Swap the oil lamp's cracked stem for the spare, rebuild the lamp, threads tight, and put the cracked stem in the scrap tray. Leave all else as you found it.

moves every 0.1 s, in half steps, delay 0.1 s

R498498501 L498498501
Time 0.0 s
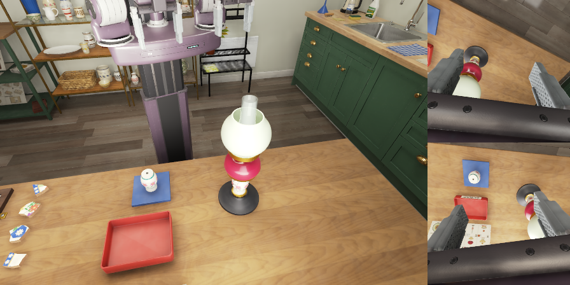C543 R465562413500600500589500545094e422469454 L515563443500600501590500545094e499468499

B503503497
B510511488
R503500501 L503500501 B520521477
B530530467
B538537459
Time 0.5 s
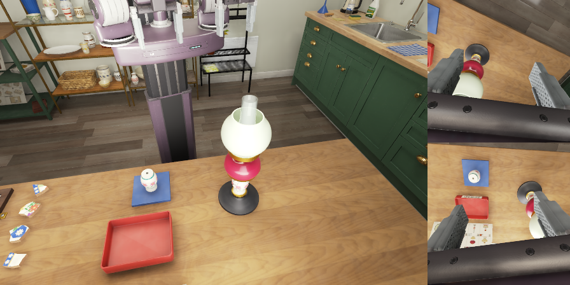C543 R466561410501600500591499541094e426469453 L518562439500600500591500540094e504468495

B543542453
B544544451
B543542453
B538538457
B532531464
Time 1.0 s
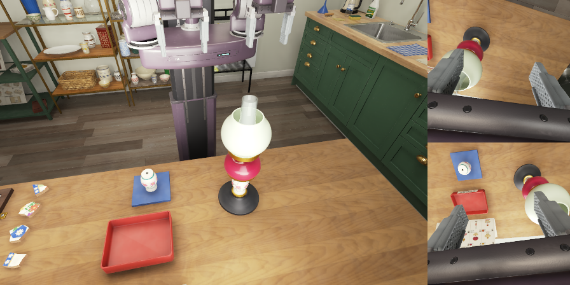C543 R483562396500600500597500525094e447469446 L539563415499600501597500525094e531468475

B523523474
B513513486
hold
hold
hold
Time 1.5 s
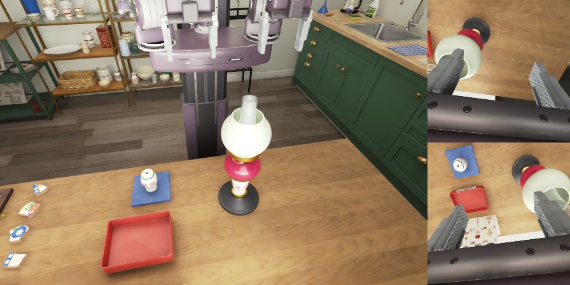C543 R487562390500600500598500518094e456469442 L544563405500600501598500518094e543468464

hold
hold
hold
hold
hold
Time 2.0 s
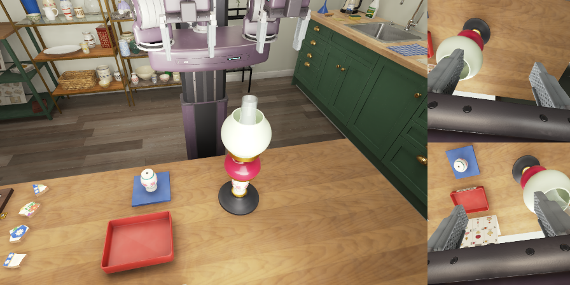C543 R487562390500600500598500519094e457469442 L544563406500600501598500518094e543468464

hold
R494500502498492494500 L510500477487492499500
R494502496496484491500 L528504441473484498500
R494504491493476488500 L553504407460476497500
R494504491491472484500 L573500386449472497500
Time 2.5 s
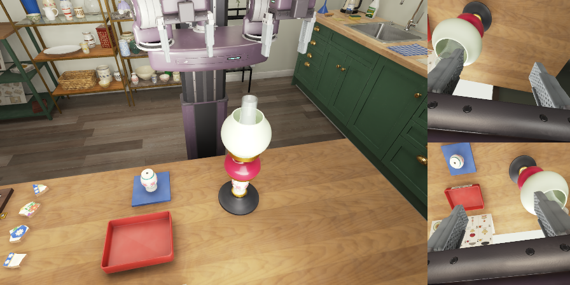C543 R486562390505600499596496526094e456469442 L547564398501599489597502526094e543468462

R492504490491470482500 L589490380444468495500
R493504492491470482500 L600480384441466492500
R491504493491470482500 L609470395438464491500
R491504493491470482500 L618462407437464489500
R491504493487470484500 L625454421437466489500
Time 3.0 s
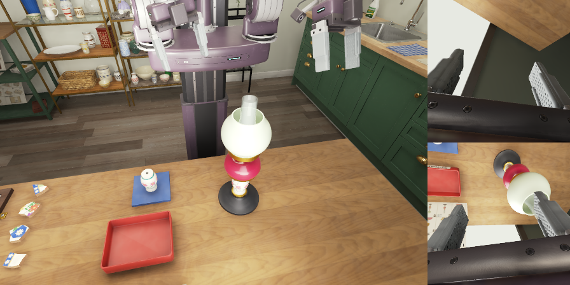C543 R484564387522597494584484552094e453469445 L572560368516582444586517549094e547471454

R493504494485470484500 L633448433438468484500
R493506494485470484500 L626444444438482475500
R495508493485470484500 L603446452445502466500
R498516494485470484500 L540464456460532460500
R500524496484470483500e499506472 L479488463476554458500
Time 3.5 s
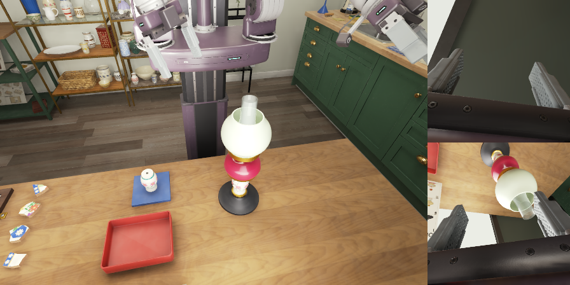C543 R483566385539592490564481574094e452470444 L601548351534540415585526547094e557475444

R505534496481472484500e498508464 L432512476491568461500
R507542497479474485500e498512458 L406534491502574467500
R512552497477474486500 L393554513508576473500
R514560498477474486500 L389568534514576475500
R520564501477476486500 L393578554521576476500
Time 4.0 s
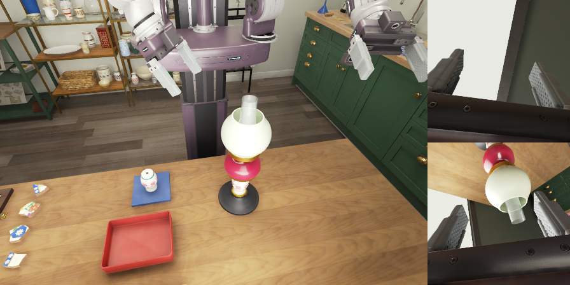C543 R485577383554583486541488590094e451473434 L581556348488534407599499487094e565481438

R520564502477476486500 L399586571526576479500
R517552504480480489500 L412590592528576480500
R512538504485484491500 L427592607530574479500
R508520503 L447588619532572478500
L465582620531568476500
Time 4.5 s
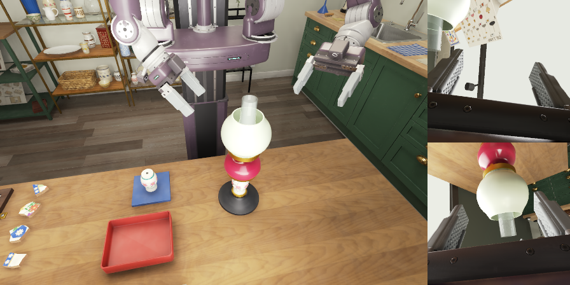C543 R489591383565574485524499597094e450484421 L559578369445559441568492428094e570485433

L480564601527554481500
L491544573520538485500
L495524541511520491500
L498508516505508496500
hold
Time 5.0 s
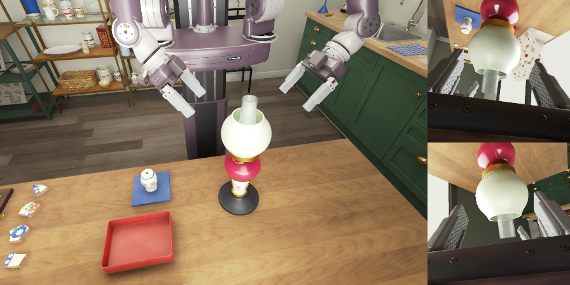C543 R490591383565574484524500597094e450485420 L556591388438574473539499408094e572488431

hold
hold
hold
R497498503 L498498505
R497498503
hold
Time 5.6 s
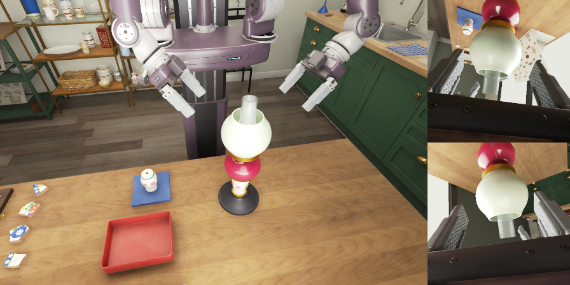C543 R489591383565574484524500597094e450485420 L556591388438574474538500408094e572488431

R499498503
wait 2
R499502503 L497500503
R499510503e499514503 L497508503e497512503
R499522503e500526504 L499522503e497526503
R499534503e500538504 L499534503e497538503
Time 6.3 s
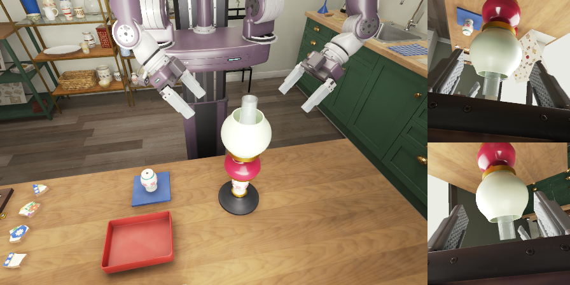C543 R489593383565574484524500597094e450486420 L555592388438574474538500408094e572489431

R499544503e500546500 L499544503e500546500
R499554503e500554494 L499554503e503554497
R499558503e499556492 L499558503e504556494
R499552503e498552496 L499552503e501550497
R499546503e500548500 L499546503e500548500
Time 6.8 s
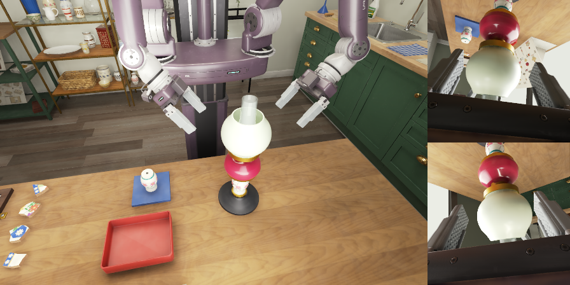C543 R489606383565574484524500597094e450498419 L555606388438574474538500408094e572501430

R499542503e499546503 L499542503e498546501
R499546503e500548500 L499544503e500548500
R499544503e500548500 L499544503e500546500
R499544503e499546498 L500544500e500546500
R498542501e500546500 L500544500e500546500
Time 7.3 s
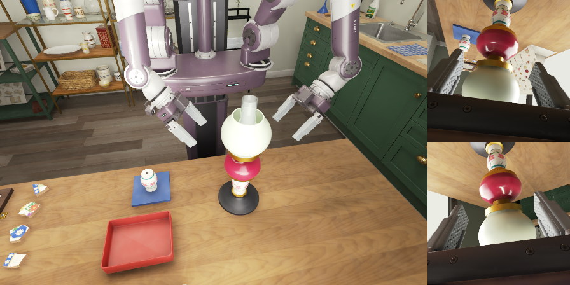C543 R489619383565574484524500597094e450511419 L555618388438574474538500408094e572514430

R499544503e500546500 L499544503e500546500
R499542503e499546503 L499542503e498544501
R499540503e499544503 L499538503e499542503
R499534503e500540504 L499534503e495538504
R499524503e500528506 L499524503e496530506
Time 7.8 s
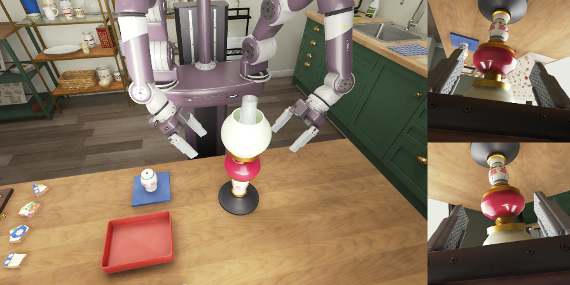C543 R489630383565574484524500597094e450523420 L555630388438574474538500408094e572526430

Re500516504
hold
hold
hold
hold
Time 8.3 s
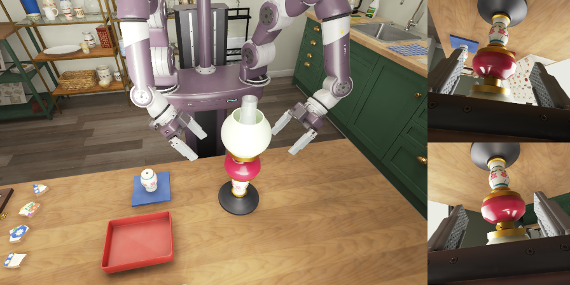C543 R489632383565574484524500597094e450526421 L555632388438574474538500408094e572529431

R508506499 L490506497
R520512496 L480514493
R534520493500498500500 L468522489
R542526487 L459528484
R549530487 L453532480
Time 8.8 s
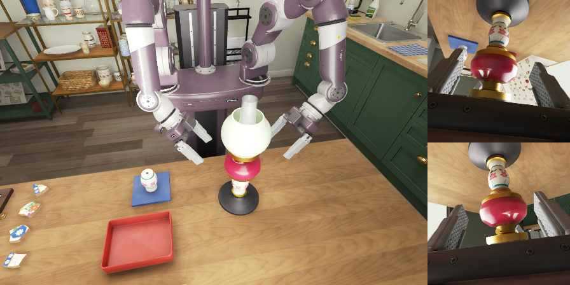C543 R495636381565574485523500597094e453529418 L551635386438574474538500408094e571531429

R553530487 L452534478
R547526489 L456528483
R537520491 L464520486499500498500
R527512493 L470514490
R524508497 L475510493
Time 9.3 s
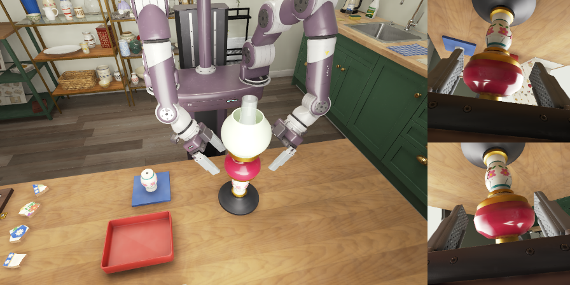C543 R507643378565574485523499597094e461535413 L540643381438575475538500407094e566536421

R521506498 L478506494
R518506497 L483504494
R510502498 L488502496
L496500500
hold
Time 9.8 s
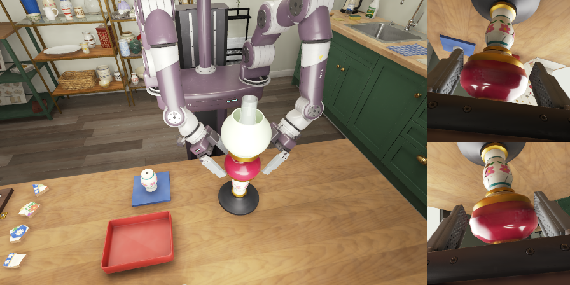C543 R511644377565574485523500597094e464538411 L535645379439575475538500407094e562538419

hold
R501502502 L498502501
R504504500 L496504500
R504506500 L494504500
R504504500 L494502500
R507500501 L491500499
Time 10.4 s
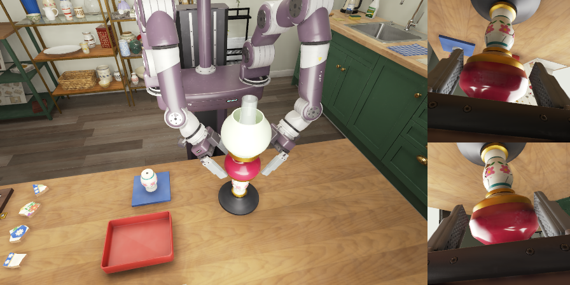C543 R512645377565574485523500597094e465539411 L535646379438575474538500407094e562538418

R509498501 L488500498
R509498501 L489498500
R509498501 L490498502
R511498500
L487498501
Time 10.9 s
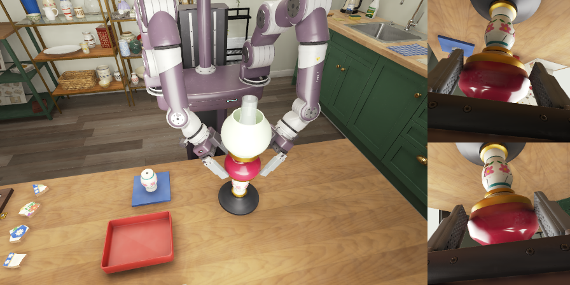C543 R513646377565575485523500597094e466539411 L534646378439575474538499408094e561538418

R512494502 L487496501
R512492502 L487492501
R512488502 L487488501
R512484502 L486484502
R512486502
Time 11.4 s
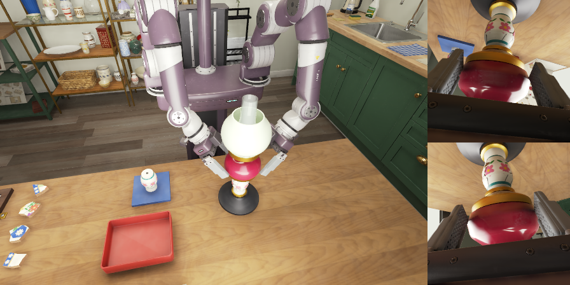C543 R513645377564575485524500597094e466538412 L534645378440576475538499408094e561537418

hold
hold
R512482502 L487484501
R512470502 L487472501
R512462497 L488464498
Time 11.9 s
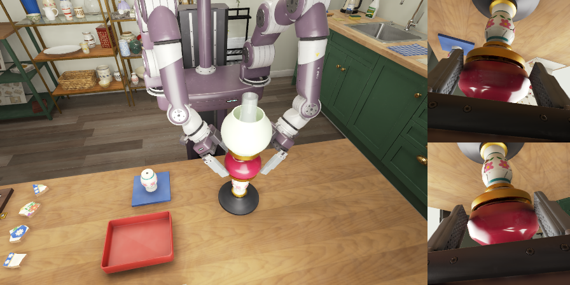C543 R513643376564576485524499597094e465537413 L534643378440576475539499408094e560536419

R513464490 L488464492
R517472472 L493474473
R520484453 L496484454
R525490434 L502492435
R527492424 L504494425
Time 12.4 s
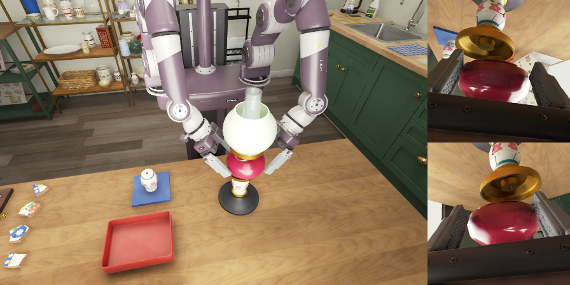C543 R515637369564576485524499597094e465534412 L535637371440576474539499408094e559533420

R528494420 L504494420
R528494420 L505494422
R526492420 L505494422
R526492420 L505494422
R526498425 L503500428
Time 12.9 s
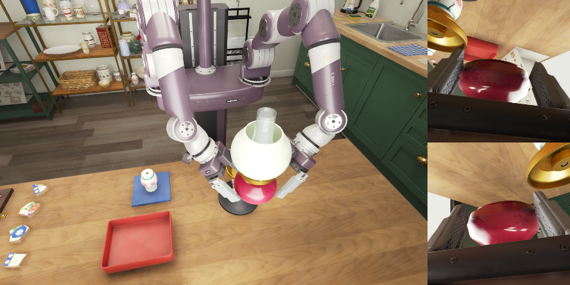C543 R520637348564575486523499597094e467540401 L540637350440576475539500408094e561542411

R523506435 L502510436
R519520451 L498524453
R517532467 L495536467
R512546482 L491548484
R510556494 L490558496
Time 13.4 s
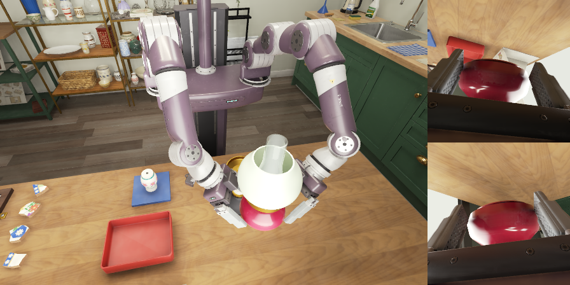C543 R523644334564575486523499597094e470551391 L543644336439575475539500408094e563554403

R509564501 L487566501
R509566501e513558478 L488570503
R509568501e512558476 L488570503
R509568501 L488570503
R510566503 L486570503
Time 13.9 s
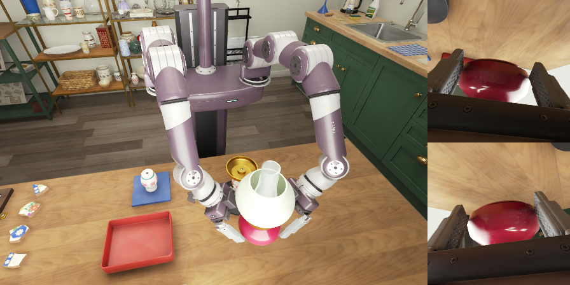C543 R523663334564575485523499597094e471564385 L543663335440575474539500408094e564568398

R508566503 L487568505
R508560503 L487564505
R510554503 L486558503
R509540501 L488544503
R510526503 L488530503
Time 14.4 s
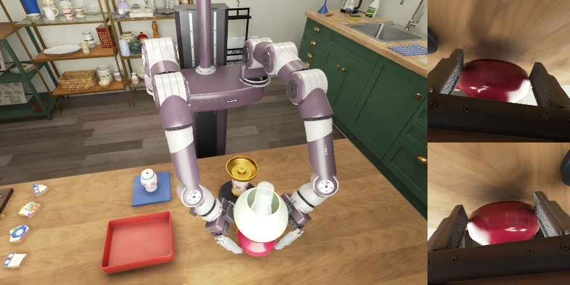C543 R523681334564575485524499597094e472580382 L543681335439575474539500408094e565584395

R510514503 L488516503
R510508503 L488510503
R509506501 L488508503
R509504501 L488508503
R509504501 L488506503
